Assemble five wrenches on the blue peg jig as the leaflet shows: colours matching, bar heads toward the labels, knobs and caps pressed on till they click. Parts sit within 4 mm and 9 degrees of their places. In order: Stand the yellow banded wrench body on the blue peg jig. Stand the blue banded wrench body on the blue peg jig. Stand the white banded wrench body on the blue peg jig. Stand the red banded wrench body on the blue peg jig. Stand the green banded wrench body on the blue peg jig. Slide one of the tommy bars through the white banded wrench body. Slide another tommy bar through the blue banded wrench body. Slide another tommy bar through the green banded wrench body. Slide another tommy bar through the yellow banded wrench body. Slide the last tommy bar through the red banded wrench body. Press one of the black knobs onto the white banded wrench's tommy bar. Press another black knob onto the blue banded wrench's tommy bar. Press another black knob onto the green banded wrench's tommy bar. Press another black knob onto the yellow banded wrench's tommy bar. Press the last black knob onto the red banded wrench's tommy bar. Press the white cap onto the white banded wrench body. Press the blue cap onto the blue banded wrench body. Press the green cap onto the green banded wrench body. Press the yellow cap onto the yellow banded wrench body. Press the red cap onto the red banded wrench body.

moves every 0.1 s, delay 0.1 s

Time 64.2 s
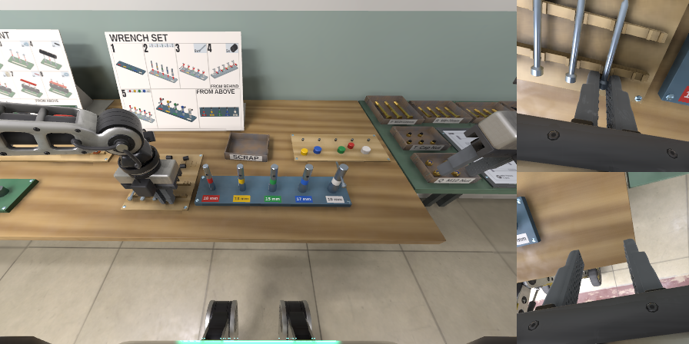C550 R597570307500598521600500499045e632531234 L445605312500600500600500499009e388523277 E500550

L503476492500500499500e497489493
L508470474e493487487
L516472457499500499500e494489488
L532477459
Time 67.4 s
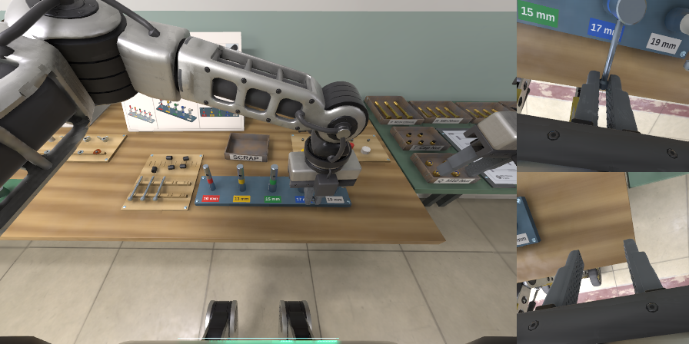C550 R597570307500598521600500499045e632531234 L532590303507600500600493499009e458518305 E500550

L500500506
L500500506
L500500506
L500500506
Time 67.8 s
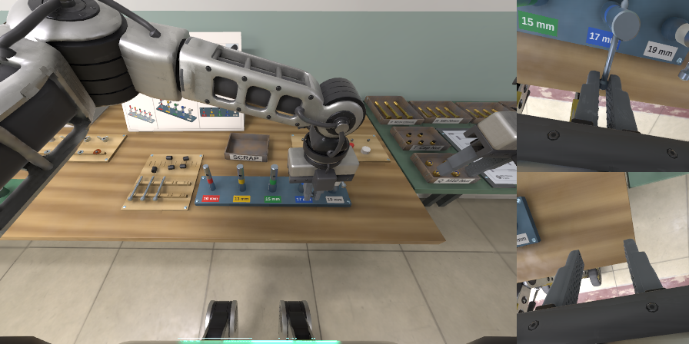C550 R597570307500598521600500499045e632531234 L532590306507600500600493499009e458519305 E500550

L500500505
L500500505
L500499506
L500499506
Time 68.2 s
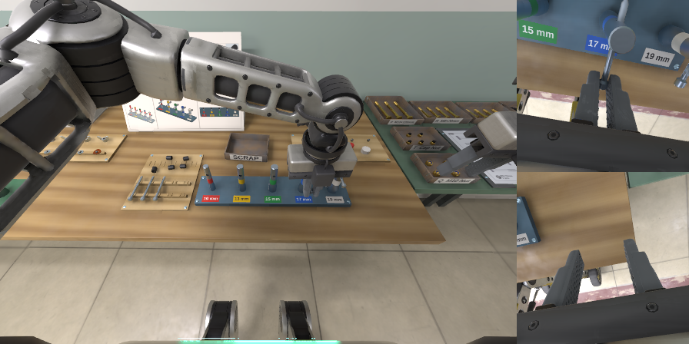C550 R597570307500598521600500499045e632531234 L532590308507600500600493499009e458519305 E500550

L501500506
L501500506
L500500506
L500500505
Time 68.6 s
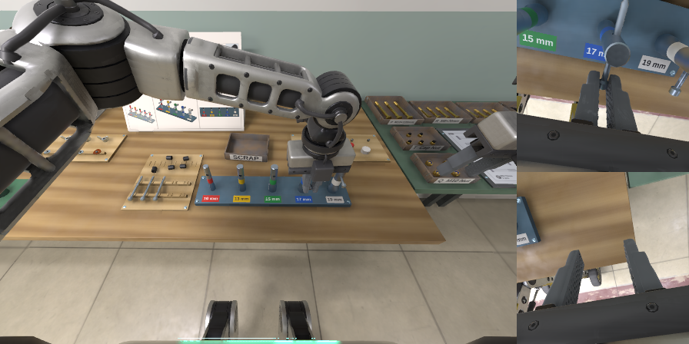C550 R597570307500598521600500499045e632531234 L532590311507600500600493499009e458520305 E500550

hold
L500500501
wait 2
L500500501500500500517
hold
